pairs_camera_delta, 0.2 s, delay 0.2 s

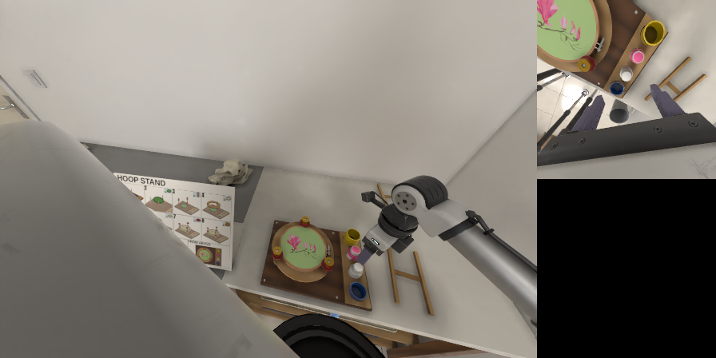R 285 196 490, 1 74 68, 84 -37 39, 80. Base. Camera 655, 0 -73 -68

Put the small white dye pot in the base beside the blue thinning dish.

done
